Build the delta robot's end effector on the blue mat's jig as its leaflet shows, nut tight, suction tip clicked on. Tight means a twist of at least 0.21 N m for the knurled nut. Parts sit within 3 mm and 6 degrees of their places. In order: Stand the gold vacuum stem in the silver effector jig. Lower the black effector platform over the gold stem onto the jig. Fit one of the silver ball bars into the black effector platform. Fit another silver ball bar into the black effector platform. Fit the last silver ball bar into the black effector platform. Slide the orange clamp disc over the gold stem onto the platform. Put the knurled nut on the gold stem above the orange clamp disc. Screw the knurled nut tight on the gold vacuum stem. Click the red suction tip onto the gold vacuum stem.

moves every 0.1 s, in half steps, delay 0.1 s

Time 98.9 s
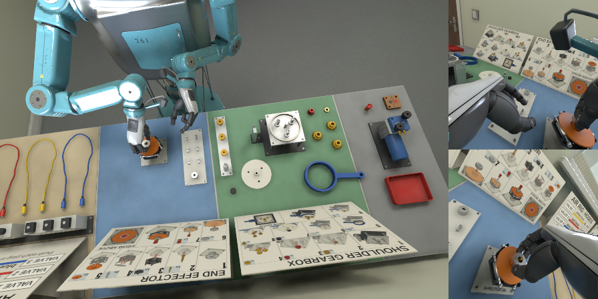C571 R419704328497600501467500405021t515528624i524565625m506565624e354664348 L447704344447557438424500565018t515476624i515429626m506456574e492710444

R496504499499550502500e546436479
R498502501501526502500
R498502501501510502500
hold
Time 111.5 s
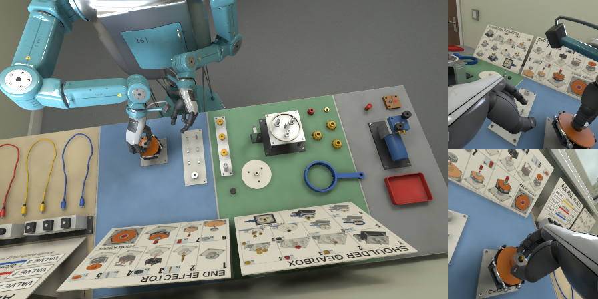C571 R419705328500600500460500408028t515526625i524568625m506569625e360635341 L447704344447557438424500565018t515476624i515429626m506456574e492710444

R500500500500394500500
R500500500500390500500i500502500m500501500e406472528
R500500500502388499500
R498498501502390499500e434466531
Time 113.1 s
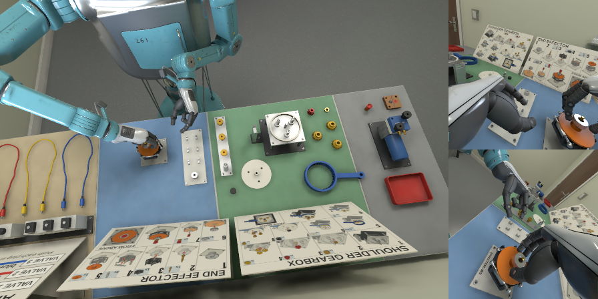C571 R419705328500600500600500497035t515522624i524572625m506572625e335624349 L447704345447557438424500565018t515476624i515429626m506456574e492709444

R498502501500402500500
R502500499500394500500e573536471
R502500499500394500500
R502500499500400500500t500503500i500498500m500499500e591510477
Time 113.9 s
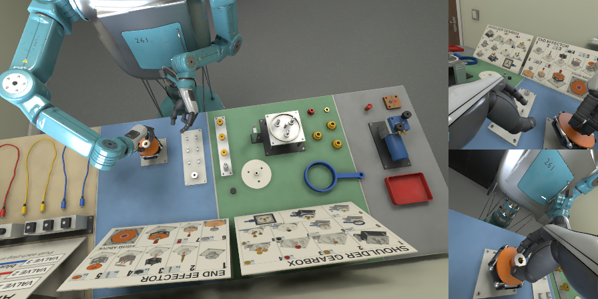C571 R418705328501600501534499594027t516526625i524568625m506568625e357640341 L447704344447557438424500565018t515476624i515429626m506456574e492710444

R500500500498506501500t500507498i499498499m500498499
R500500500498530501500t500514496i499496498m500496498
R499500498500558500500t501516495i499494498m499493497e446492509
R500500500500580500500t501516495i499492498m500491497
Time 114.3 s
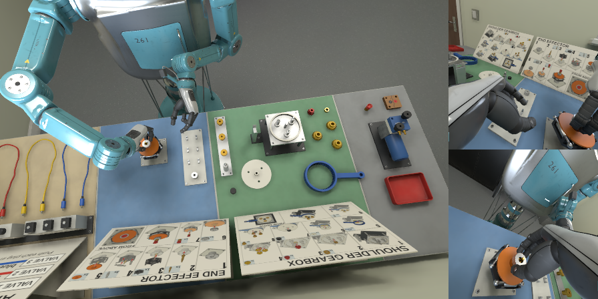C571 R418705328500600500536500593023t515528624i523566625m506567625e357640341 L447704344447557438424500565018t515476624i515429626m506456574e492710444

R500500500500594500500t502515496
R500500500500598500500e418480525
R500500500500600500500
R500500500499598498500e442456524
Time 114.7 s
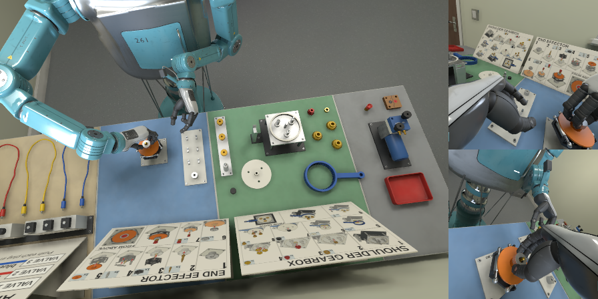C571 R418705328499600500584501554022t515529624i524565625m507567625e341637345 L447704344447557438424500565018t515476624i515429626m506456574e492710444

R500500500499582498500
R500500500499562498500e490446509
R499500498500550500500t502514496i499494499m499493498e505438505
R499500498500546500500
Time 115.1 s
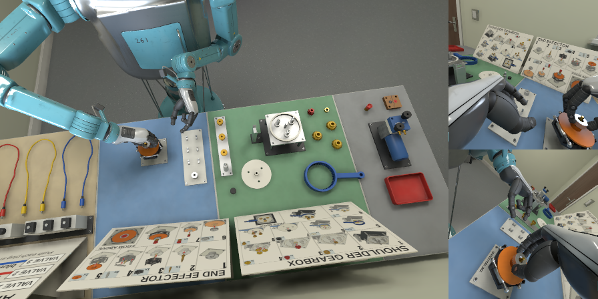C571 R418705328500600499600500498022t515529624i524565625m507567625e333627349 L447704344447557438424500565018t515476624i515429626m506456574e492710444

R501500502502546499500e505470503
R501502502502548499500t502513497e483522505 Le499506496
R500500500500552500500t502512497i499495499m500494498e469558507
R499500498500554500500t502511497e472570506
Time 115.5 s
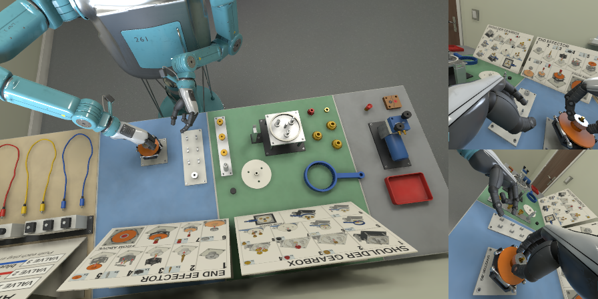C571 R419705328500600500594500466022t515529624i523565625m506567625e334622349 L447704344447557438424500565018t515476624i515429626m506456574e492709444

R499500498500568500500
R498500499500586500500t502510497m500495498
R499500498498598501500i500496498
R499500498498600501500
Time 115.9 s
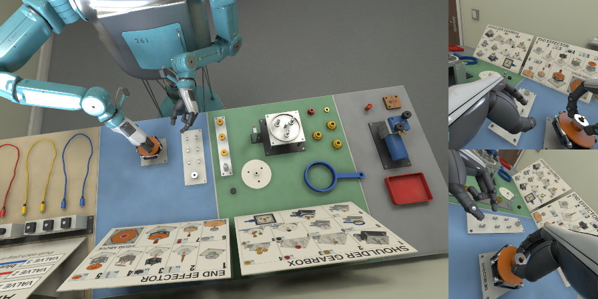C571 R418705328500600501567500426022t516529624i523565625m506567625e332634349 L447704344447557438424500565018t515476624i515429626m506456574e492710444

R500500500500600500500e579526470
R500500500500600500500t501514497i499494499m500494498e590512471
R500500500500598500500t501515496i498493499m500493498
R500500500501596502500e589514484
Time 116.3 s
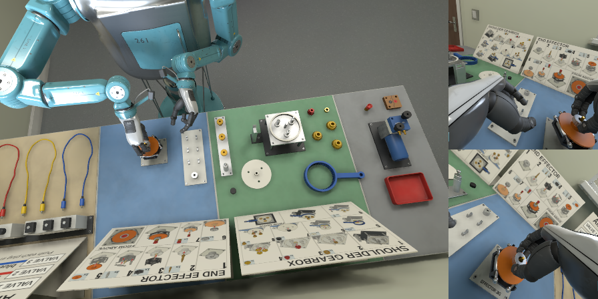C571 R418705328501600500501500400022t516529624i524565625m506566625e347640344 L447704344447557438424500565018t515476624i515429626m506456574e492710444

R500500500501582502500i499492498m500492498e577494487
R500500500499560502500t501513496i499493498e560476492
R498500501498536501500t501512497m500493498e536478496
Rt501511498i499494499m500494498
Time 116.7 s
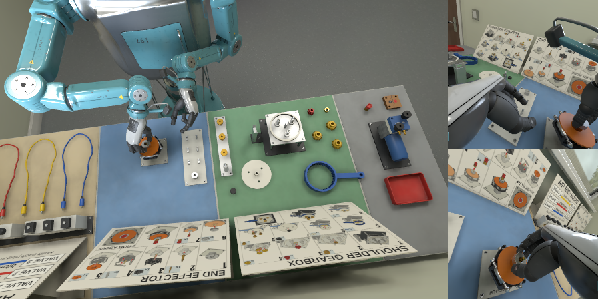C571 R419705328500600500446500416022t516529624i524565625m506566625e362640341 L447704344447557438424500565018t515476624i515429626m506456574e492710444

Rt501510498i499495499m500495498
Rt501510498
Rt501508498i499497499m500496499
Rt501505498i499498499m500498499
R500500500502496499500t500501500i500499500m500499500
R500500500502488499500t500499500i500501500m500501500
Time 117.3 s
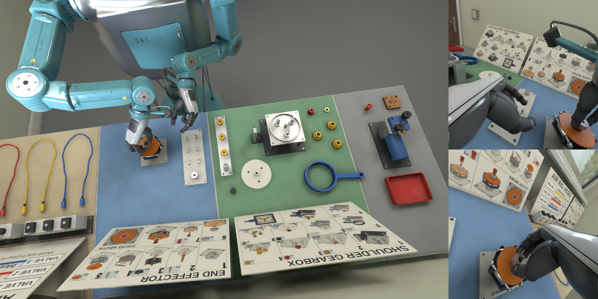C571 R418705328500600499441500419023t516528625i524565625m506566625e364638341 L447704344447557438424500565018t515476624i515429626m506456574e492710444

R500500500500474500500t500499500i500501500m500501500
R500500500500456500500t500499500i500502500m500502500
R500500500500432500500t500498500i500503500m500503500e452476505
R498500501500412500500t499495500i500505500m500505500
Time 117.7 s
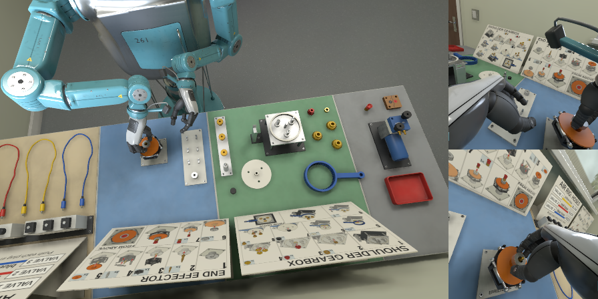C571 R419705328500600500457500410026t516526625i524567625m506568625e360637341 L447704344447557438424500565018t515476624i515429626m506456574e492710444

R498500501500398500500t499495500m500503500e412472518
R498500501500390500500t499497500
R500500500500388500500e407472532
R500498500500390500500
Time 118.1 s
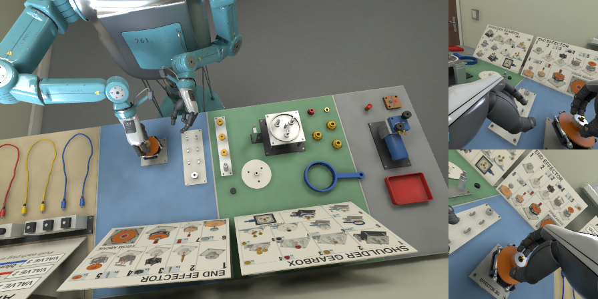C571 R418705328499600500525500403035t515521625i524572625m506572625e344632344 L447704344447557438424500565018t515476624i515429626m506456574e492710444

R500498500502398499500e457458524
R500500500503406497500
R499498498501424498500t500501500e516436504 Le501498502
R501498498499446498500
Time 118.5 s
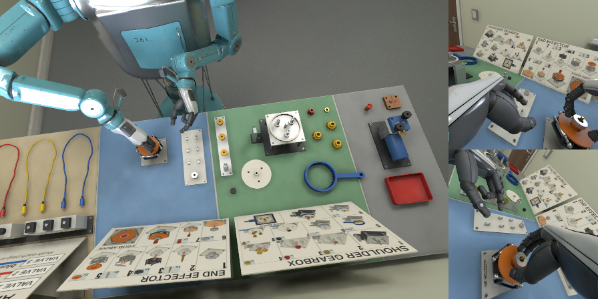C571 R418705328499600500584501446035t515521625i524572625m506572625e334623349 L447704344447557438424500565018t515476624i515429626m506456574e492709444

R501498496499462498500e537448498
R501500496500466500500e516484498
R501500496500466500500
R500498500500464500500
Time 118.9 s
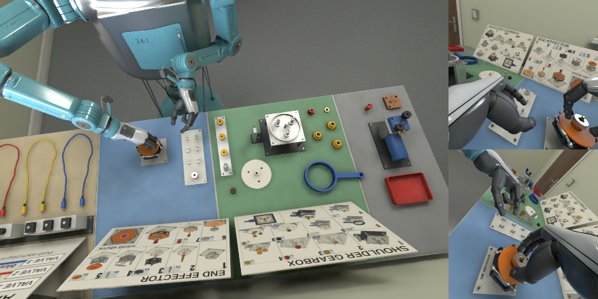C571 R418705328500600500597500476035t515522625i524572625m506572625e340614349 L447704345447558438424500565018t515476624i515429626m506456574e492710444

R499500502500454500500e470586498
R500500500500434500500e482604497
R498502499500416500500
R498502499500402500500
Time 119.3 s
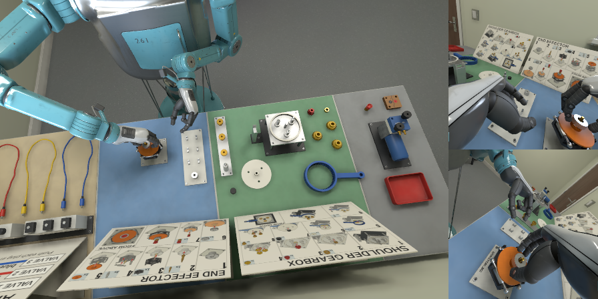C571 R418705328499600500599501511035t515522625i524572625m506572625e334631348 L447704344447557438424500565018t515476624i515429626m506456574e492710444

R502500499500394500500
R502500501500394500500
R502500501500400500500t500503500i500498500m500498500e593510476
R500500500501420502500t500506500i500495500m500495500
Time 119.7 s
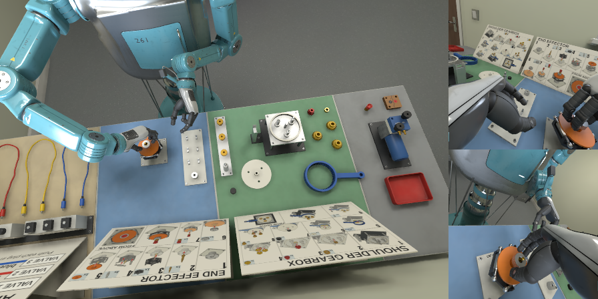C571 R418705327501600500567500574035t515522625i524572625m506572625e347641344 L447704344447558438424500565018t515476624i515429626m506456574e492710444

R499498498499444502500m500495500
R499500498499466502500t500501500i500495500m500495500
R499500498499484502500t500503499i499500500m500500499
R500502500498508501500t500509497i499498499m500498498
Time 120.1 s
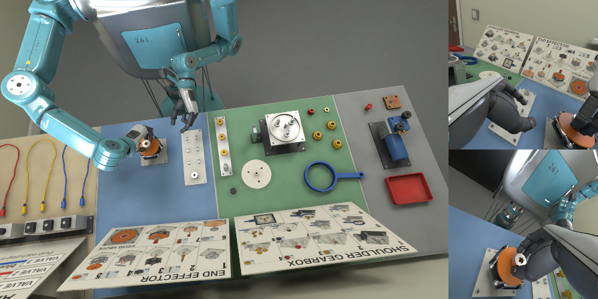C571 R418705328501600501529499596026t516526625i524567625m506567626e359641341 L447704344447557438424500565018t515476624i515429626m506456574e492709444

R500500500498532501500t501516496i499496499m500496498
R500500500498560501500t501516495i499493498m500493498e444492507
R500500500500582500500t501513497i499494499
R500500500500594500500t501509498i499495499m500494498e415486522
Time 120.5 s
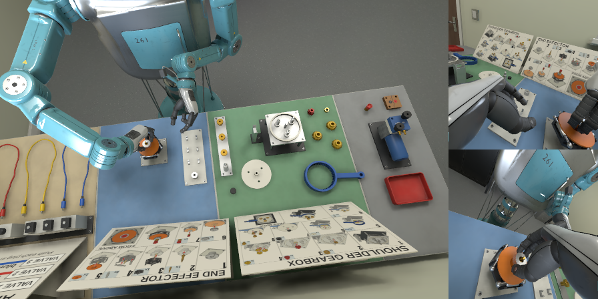C571 R418705327500600500548500588023t515529624i524567625m506568625e353641342 L447704344447557438424500565018t515476624i515429626m506456574e492710444

R500500500500598500500t501510498m499493498
R500500500500600500500t501512497i499495499e428470526
R500500500499598498500t502514496i499494498m499492498
R500500500499580498500t502515495e464452518
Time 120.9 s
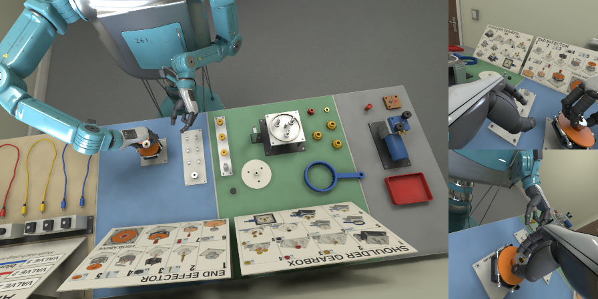C571 R418705328499600500593501536023t515528624i523566625m506567625e337637347 L447704345447557438424500565018t515476624i515429626m506456574e492710444

R500500500499562498500t502516495i499493498m500492497e486444510
R499500498500552500500e505440503
R500500500500548500500e515440500
R500500500502548499500t501514497m500492498
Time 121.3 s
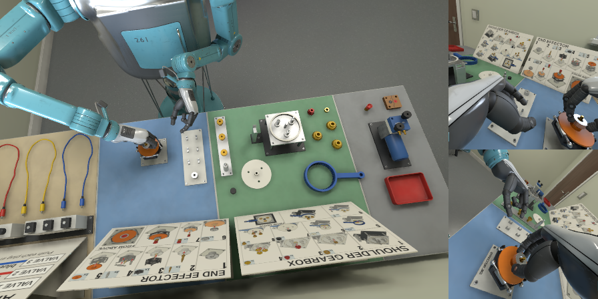C571 R418705328499600499599500488022t516529624i523566625m506567625e333626349 L447704345447557438424500565018t515476624i515429626m506456574e492709444

R500500500502548499500t500510497i500495499m500494498
R500500500500548500500
R499500498500550500500t500510497i500496499
R499500498500564500500
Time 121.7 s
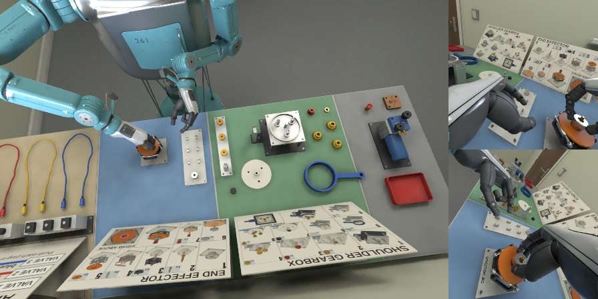C571 R418705328500600500590500455022t515529624i524566625m506567625e333623349 L447704345447557438424500565018t515476624i515429626m506456574e492710444

R499500498500584500500e518544489
R500500500498596501500t501512497i499495499m500493498
R500500500498600499500t501514497i499494499m500492498e563526472
R500500500499600498500t501516495i499493498m500491497
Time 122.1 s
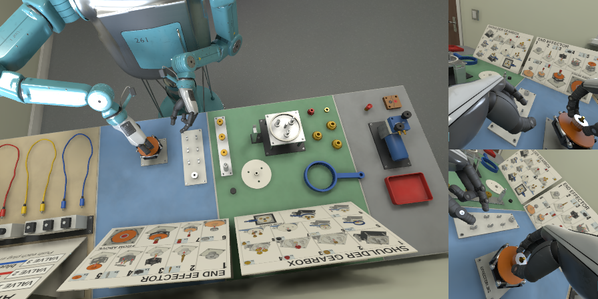C571 R418705328500600500553500415023t515528624i524566625m506567625e336632347 L447704344447557438424500565018t515476624i515429626m506456574e492709444

R499500498500600500500t501515496
R499500498501600502500t501514496i499494498m500492497e589524477
R498500501501598502500t501513497i499496499m500493498
R498500501501580502500t501512497e572508490
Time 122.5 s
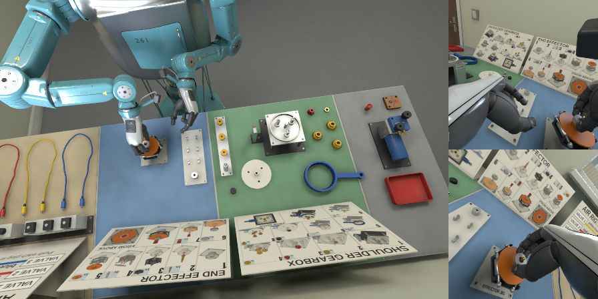C571 R419705327501600500483500401022t515529624i524565625m507567625e353638342 L447704344447557438424500565018t515476624i515429626m506456574e492710444

R499500502501560502500e557484495
R498500501498534501500t501510497m499494498
R500500500500514500500t501507498i499498499m499495498
hold
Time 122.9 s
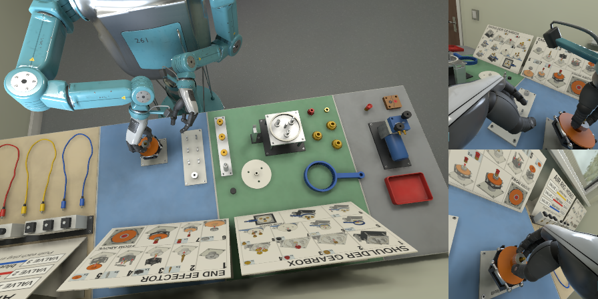C571 R419705328500600500442500419022t515529624i524565625m507567625e364637341 L447704344447557438424500565018t515476624i515429626m506456574e492709444

hold
Rt501510498i499496500
Rt501507499i499497500m500496499
R500500500500496500500t500501500i500499500m500499500e500492500
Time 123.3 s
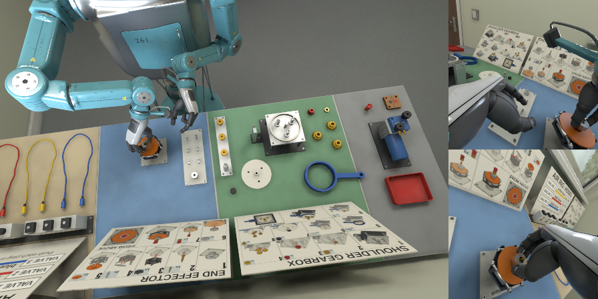C571 R419705328500600500441500419023t516528624i524566625m506567625e364637341 L447704344447557438424500565018t515476624i515429626m506456574e492710444

R500500500500488500500t500499500i500501499m500501500e496488499
R498500501500474500500t500498500i500502500m500502500
R498500501500456500500t500498500i500503500m500502500
R500500500500432500500t500498500i500503500m500503500
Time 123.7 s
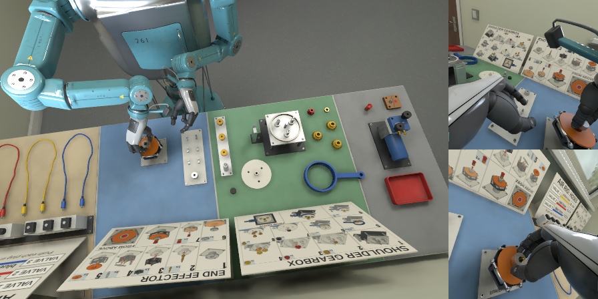C571 R418705328500600500452500412027t516526625i524567625m506568625e363636341 L447704344447557438424500565018t515476624i515429626m506456574e492710444

R500500500500412500500t500497500i500503500e430472511
R498500501500398500500i500501500m500502500
R500500500500390500500i500501500e406472526
R500500500500388500500i500501500
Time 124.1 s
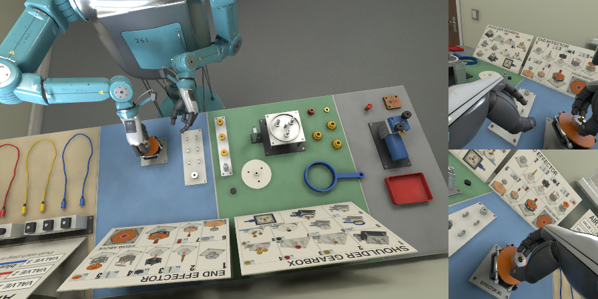C571 R418705328499600500515500401032t516523625i524570625m506571625e349631343 L447704344447557438424500565018t515476624i515429626m506456574e492710444

R500498500501388498500t500499500e430468532
R498500501502394499500
R498500501501402498500e499432511
R501498498501428498500
